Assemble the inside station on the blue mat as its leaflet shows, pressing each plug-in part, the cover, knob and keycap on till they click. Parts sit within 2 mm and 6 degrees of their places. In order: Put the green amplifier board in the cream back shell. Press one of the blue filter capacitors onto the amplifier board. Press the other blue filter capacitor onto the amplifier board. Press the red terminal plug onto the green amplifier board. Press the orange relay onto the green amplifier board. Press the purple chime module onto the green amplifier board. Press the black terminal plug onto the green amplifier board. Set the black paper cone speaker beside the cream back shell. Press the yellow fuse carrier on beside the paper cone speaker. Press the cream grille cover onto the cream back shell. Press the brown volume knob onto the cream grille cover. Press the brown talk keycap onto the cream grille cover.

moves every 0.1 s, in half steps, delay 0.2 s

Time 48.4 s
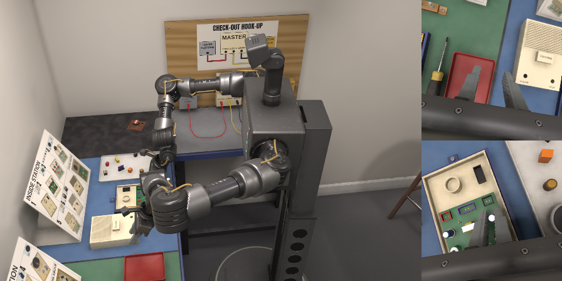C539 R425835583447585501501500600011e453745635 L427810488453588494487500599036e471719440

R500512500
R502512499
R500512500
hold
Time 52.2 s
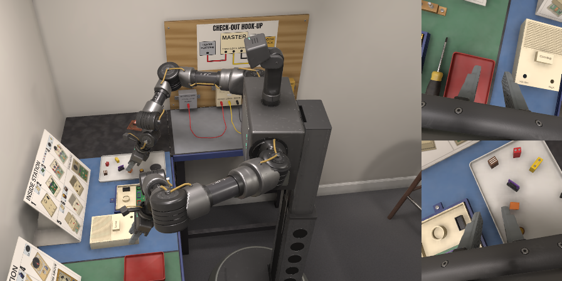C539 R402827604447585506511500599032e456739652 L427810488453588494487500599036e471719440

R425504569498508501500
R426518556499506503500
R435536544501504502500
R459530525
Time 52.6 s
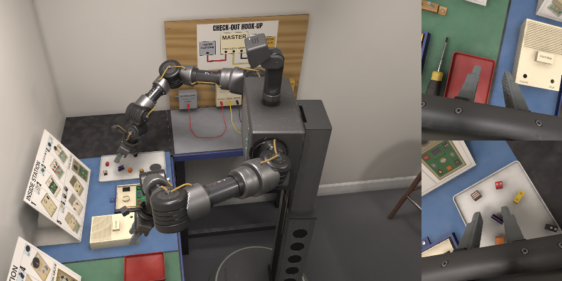C539 R386828618448585509517500599032e456739654 L427810488453588494487500599036e471719440

R484514508
hold
hold
hold
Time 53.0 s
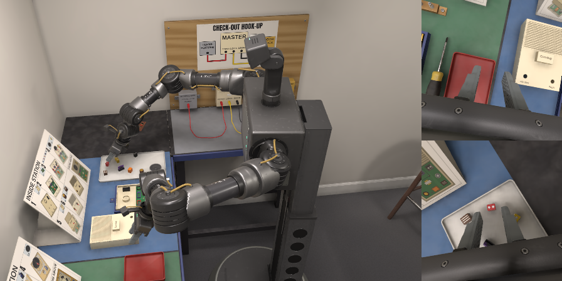C539 R379833622448585510518500598032e456743652 L426810488453588494487500599036e471719440

hold
R489520502500504500500
R479540503500506500500
R474546504500506500500
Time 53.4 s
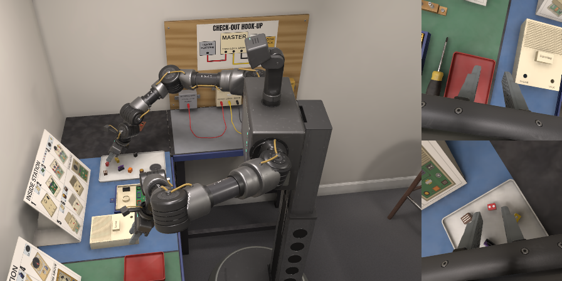C539 R379832622447584510518500598032e456743651 L427810488453588494487500599036e471719440

R478534502
R486524504
R492514502
hold
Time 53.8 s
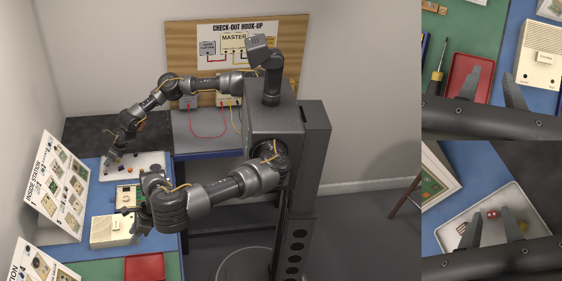C539 R374841623448585512522500598032e455751644 L427810488453588494487500599036e471719440

hold
hold
R500500500500500500468
hold
hold
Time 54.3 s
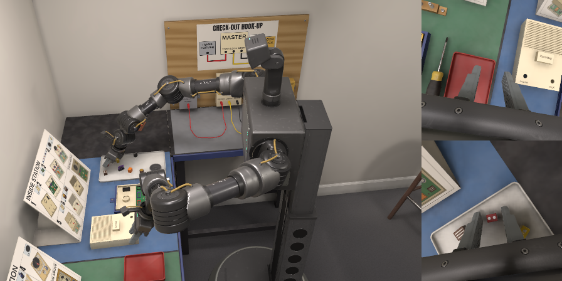C539 R373842623448584512522500598032e455751643 L427810488453588494487500599036e471719440

hold
hold
hold
R500478500
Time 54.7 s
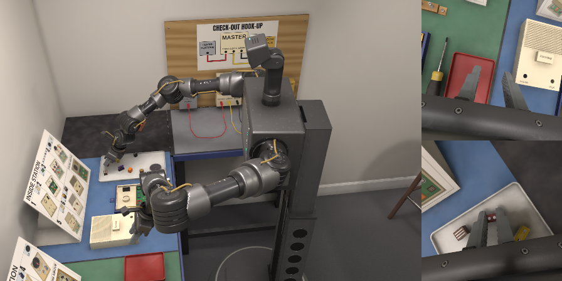C539 R373842623448584512522500598015e455751643 L427810488453588494487500599036e471719440

R500442500
R507418489500498500500
R525420468500494500500
R546444440500490500500
R558472421500488500500e497472495
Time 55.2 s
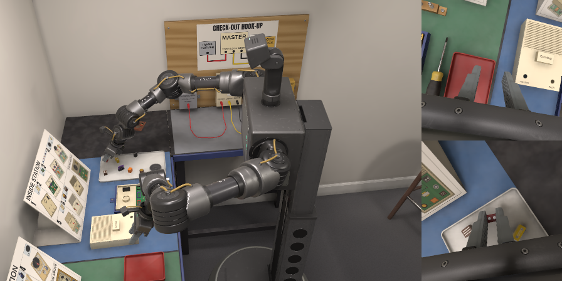C539 R374831622447584511521500598015e455742648 L427810488453588494487500599036e471719440

R566494409501486497500e494484478
R568500403501486497500
R572502403500484500500
R571500404500484500500
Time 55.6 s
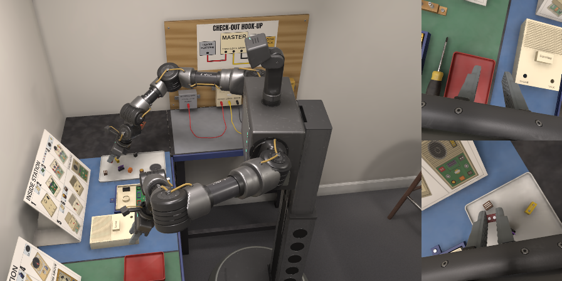C539 R386825605447584507512500599015e454738646 L427810488453588494487500599036e471719440

R572502406500484500500
R569502405499486498500
R570502402499486498500
R570500402500484500500e495498430
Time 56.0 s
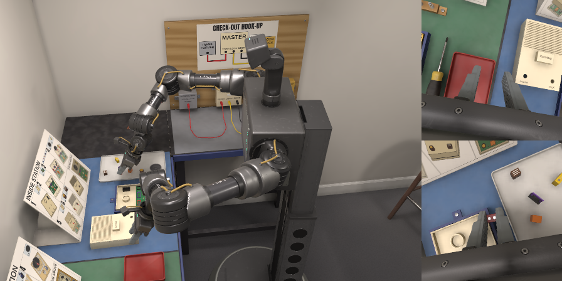C539 R400825586446584500501500600015e452739637 L427810488453588494487500599036e471719440

R570504407500484500500e497500429
R566512411500486500500e500512430
R553532429500490500500
R528552462500494500500
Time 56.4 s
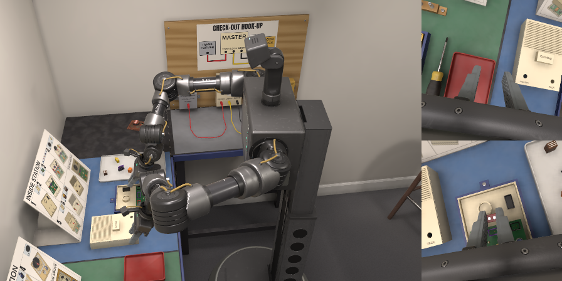C539 R412826569446584496492500600015e452739627 L427810488453588494487500599036e471719440

R509556488
R500532500
hold
hold
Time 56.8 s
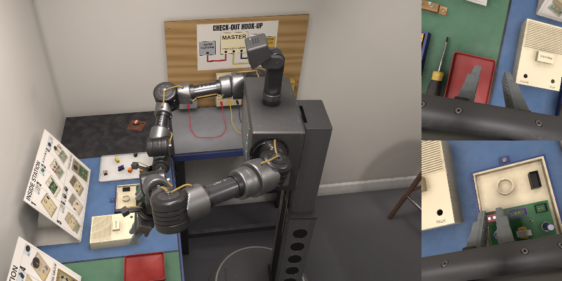C539 R420834559447584493487500599015e453746619 L427810488453588494487500599036e471719440

hold
hold
hold
R499506503
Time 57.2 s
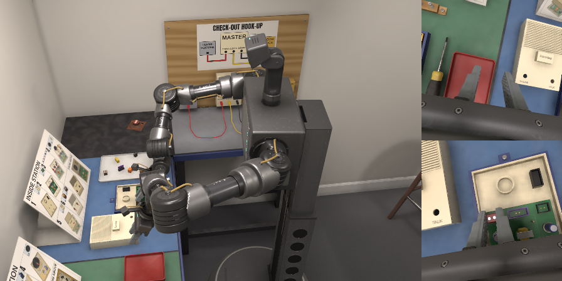C539 R420835559447584493487500599015e453747619 L427810488453588494487500599036e471719440

R499510503
R501512502
R500512500
R500512500
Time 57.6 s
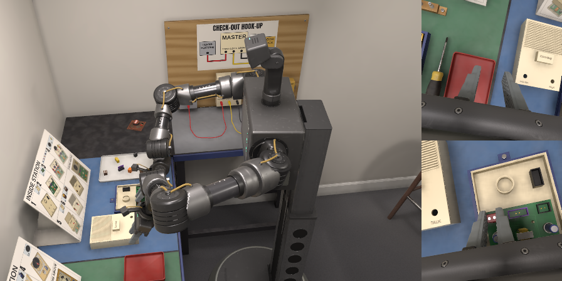C539 R419837560447584493487500599015e453748619 L427810488453588494487500599036e471719440

R500512500
hold
hold
hold
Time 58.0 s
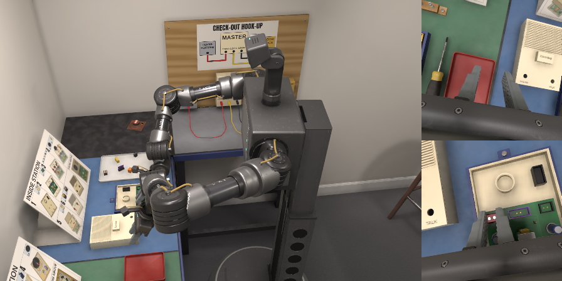C539 R419839560447584493487500599015e453749619 L427810488453588494487500599036e471719440

R500510500
R500516500
R501520502
R501526502
hold
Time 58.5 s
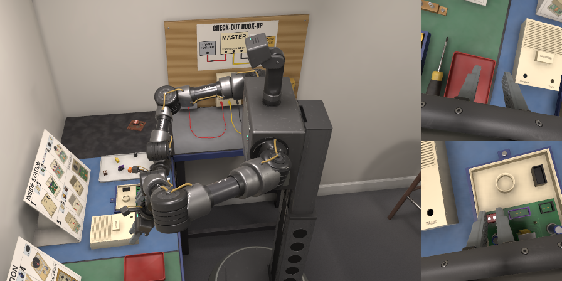C539 R419839560446584493487500599015e453750619 L427810488453588494487500599036e471719440

hold
R500514500
R500504500
R500498500
R501494502
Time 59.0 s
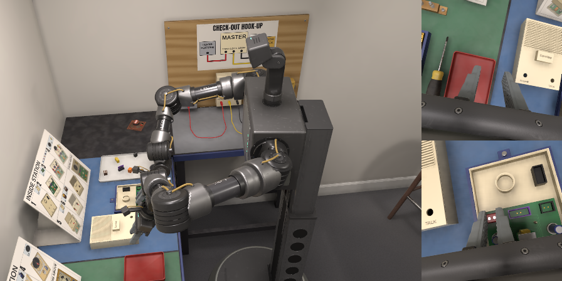C539 R419839560446584493487500599015e453750619 L427810488453588494487500599036e471719440

hold
R500494500
hold
hold
